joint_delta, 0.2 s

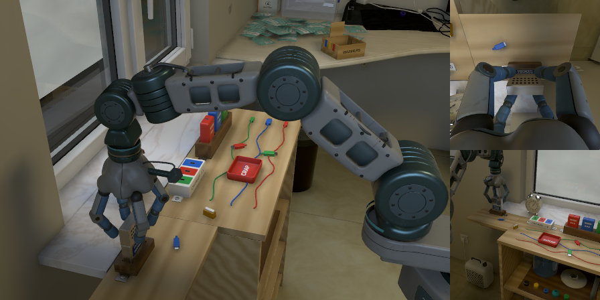R joints 42 -5 44 65 -1 71 -38, 574 -410 92, 1 0 -100, 100 1 1, 56, tips 0 -38 157, 37 0 157, 0 37 157, -37 0 157. Torso joints 508. Camera 767 321 694, -41 -76 -50, -88 47 1

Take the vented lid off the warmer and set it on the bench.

R499497504492512506487491t500505500i495500500m500495500r505500500
